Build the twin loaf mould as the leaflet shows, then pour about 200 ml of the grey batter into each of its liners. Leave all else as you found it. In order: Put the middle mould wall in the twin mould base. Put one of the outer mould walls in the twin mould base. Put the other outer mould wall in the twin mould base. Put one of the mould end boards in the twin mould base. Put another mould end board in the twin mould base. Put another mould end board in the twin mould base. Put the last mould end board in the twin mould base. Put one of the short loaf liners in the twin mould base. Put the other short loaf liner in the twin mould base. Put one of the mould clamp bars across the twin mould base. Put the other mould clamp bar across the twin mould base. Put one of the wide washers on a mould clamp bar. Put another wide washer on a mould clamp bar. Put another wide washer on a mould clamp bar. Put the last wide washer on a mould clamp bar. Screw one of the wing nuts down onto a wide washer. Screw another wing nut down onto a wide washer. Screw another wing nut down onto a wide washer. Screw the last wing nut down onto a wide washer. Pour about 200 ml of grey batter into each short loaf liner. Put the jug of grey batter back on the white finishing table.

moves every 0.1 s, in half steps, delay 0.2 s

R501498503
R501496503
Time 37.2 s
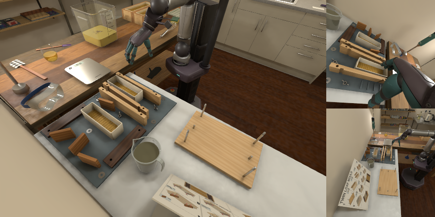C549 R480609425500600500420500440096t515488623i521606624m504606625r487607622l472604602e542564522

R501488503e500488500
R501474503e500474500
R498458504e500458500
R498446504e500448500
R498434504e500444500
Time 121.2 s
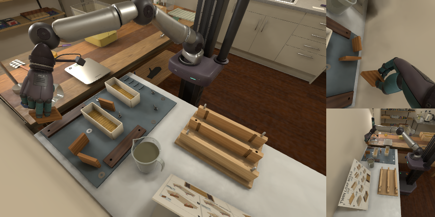C549 R406609338458589484534500406007t515537624i524559625m506559625r490542556l478542551e485557425

hold
R507498503500498500500
R531498504500496500500e517474505
R563498505500492500500t500512496i498493497r500501499e532450516
R597498506500486500500e549428527
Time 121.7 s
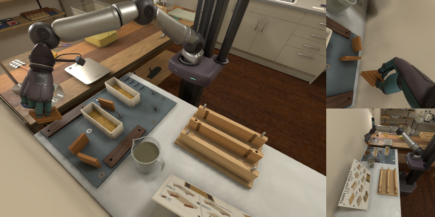C549 R406609338458589484535500406007t515536624i524559625m506559625r490542556l478542551e485556425

R622498508500482500500
R638498508500480500500
R646498509498480499500
R648500510498480499500
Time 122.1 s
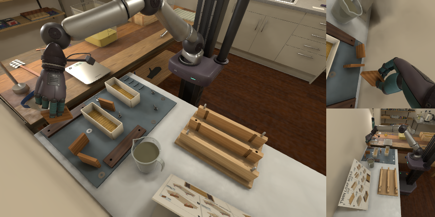C549 R418609338458589482540500408007t514536624i523559625m506559625r490543556l478542551e491547429

R648500510501480498500
R646500509501480498500
R647498507501480498500
R647498507501480498500
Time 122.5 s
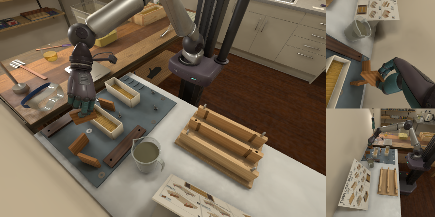C549 R443609339461589476551499414007t514536624i523559625m506559625r490543556l478542551e503533437

R646498509501478498500
R646500509500478500500
R646500509498478499500
R646500509498480499500
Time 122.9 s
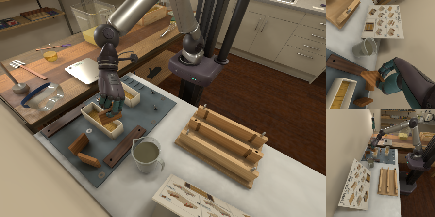C549 R466609340464589472560499420007t514536624i523559625m506559625r490543556l478542551e512527442

R646498509499480497500
R646498509501480498500
R646498509501480498500
R646498509500480500500
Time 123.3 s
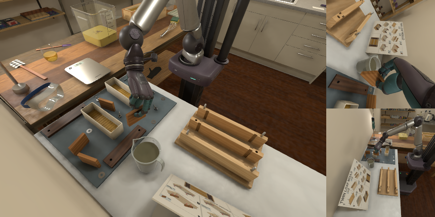C549 R489609340468589468568498427007t514536624i523559625m506559625r490543556l478542551e521523446

R646500509500478500500
R646500509500478500500
R644500508499478497500
R641504509499480497500
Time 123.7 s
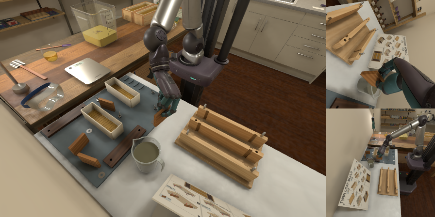C549 R512609341472589465576499435007t514536624i523559625m506559625r490543556l478542551e529520449

R635512509499482497500
R612530508500484500500
R584548507500488500500
R550562506
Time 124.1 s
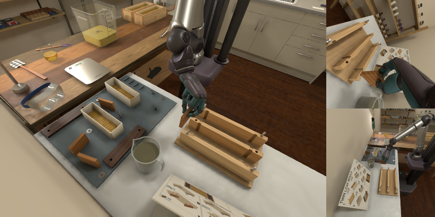C549 R534610342476589462583498444007t514536624i523559625m506559625r490543556l478542551e533519450

R526564504e468512467
R511546505
hold
hold
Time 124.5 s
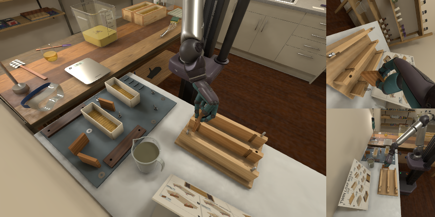C549 R543619342478589461585498447007t514536624i523559625m506559625r490543556l478542551e529520445

hold
hold
hold
hold
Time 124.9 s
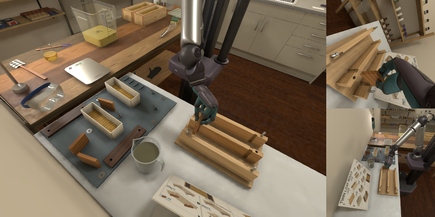C549 R543621342478589461585498447007t514536624i523559625m506559625r490543556l478542551e528521445

R498498504
R497498503
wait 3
R500502504496502498500
R500504504494506500500
R500508506
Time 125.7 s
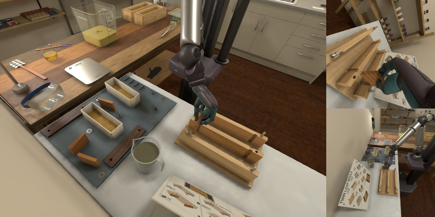C549 R543621342478589461585498447007t514536624i523559625m506559625r490543556l478542551e528521445

R500508504
R500508504
R498510504
R498512504
